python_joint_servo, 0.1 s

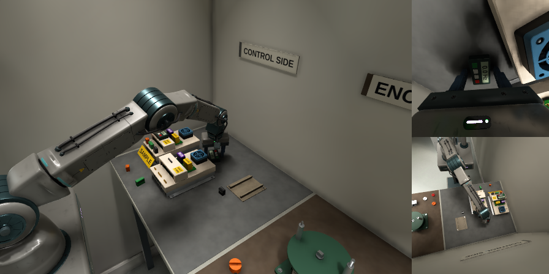R joints -9 70 22 55 -14 49 -44, 723 257 13, 8 20 -98, -92 39 0, 61. Torso joints 590. Camera 246 -512 670, 42 74 -53, 86 -50 -2
arm.servo_j([-0.153, 1.217, 0.376, 0.969, -0.241, 0.859, -0.760])
arm.gripper.move(0.061)
torso.move(0.590)

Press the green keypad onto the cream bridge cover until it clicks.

arm.servo_j([-0.157, 1.214, 0.370, 0.973, -0.246, 0.853, -0.754])
arm.gripper.move(0.021)
